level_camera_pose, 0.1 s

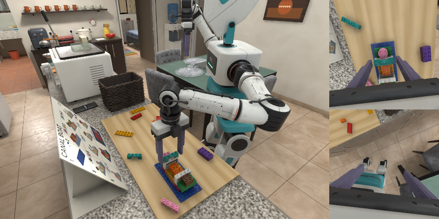R 121 268 1115, 0 100 0, -2 0 100, 128. L 9 508 489, 0 100 0, 85 0 52, 78. Base. Camera 601, -2 52 85, 100 3 0
R530567529500600500498500600128 L502627372500600500585500552078 B500500500

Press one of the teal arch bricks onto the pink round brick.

L502627372500600500585500552077
